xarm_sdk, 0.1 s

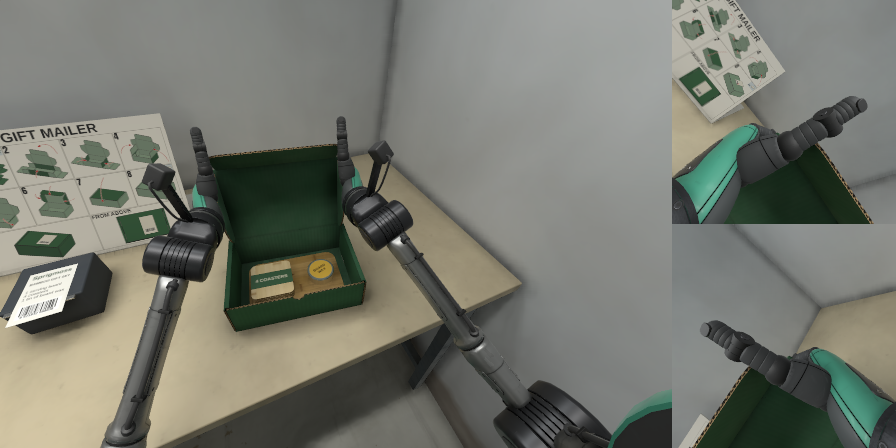R 589 -49 218, 60 79 -8, 77 -61 -19, 41, tips 123 21 42, 21 78 125, 4 76 126, -13 79 122, -39 123 85. L 579 78 220, 71 -70 -7, -68 -71 18, 41, tips 123 -21 43, 21 -78 125, 4 -77 126, -13 -78 121, -40 -123 85. Base. Head -10 38. Camera 118 -15 504, 72 -14 -68, -17 -99 1
right.set_servo_cartesian([588.7, -49.3, 217.6, -111.7, -78.2, -16.0])
right.set_gripper_position(363)
right.move_thumb(123.1, 21.0, 42.5)
right.move_index(21.2, 77.6, 125.1)
right.move_middle(3.7, 76.4, 125.8)
right.move_ring(-12.9, 78.7, 122.1)
right.move_little(-39.5, 122.7, 85.3)
left.set_servo_cartesian([579.3, 78.2, 220.3, 112.0, -78.9, 23.5])
left.set_gripper_position(363)
left.move_thumb(123.1, -21.5, 42.5)
left.move_index(21.5, -78.4, 124.9)
left.move_middle(4.0, -76.5, 125.6)
left.move_ring(-12.9, -78.3, 121.4)
left.move_little(-40.3, -122.5, 85.1)
base.move(0.0, 0.0, 0.0)
head.move(-9.9, 38.3)

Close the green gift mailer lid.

right.set_servo_cartesian([571.5, -50.3, 214.3, -111.7, -78.2, -16.0])
right.move_thumb(123.0, 21.5, 42.5)
right.move_index(21.2, 77.5, 125.1)
right.move_middle(3.7, 76.3, 125.8)
right.move_ring(-12.9, 78.6, 122.1)
right.move_little(-39.7, 121.9, 85.7)
left.set_servo_cartesian([561.0, 76.5, 216.9, 112.0, -78.9, 24.0])
left.move_thumb(123.0, -21.9, 42.2)
left.move_index(21.5, -78.2, 124.9)
left.move_middle(3.9, -76.4, 125.6)
left.move_ring(-13.0, -78.9, 121.6)
left.move_little(-40.3, -122.4, 85.2)
base.move(0.0, -0.2, 0.0)
head.move(-10.0, 38.3)
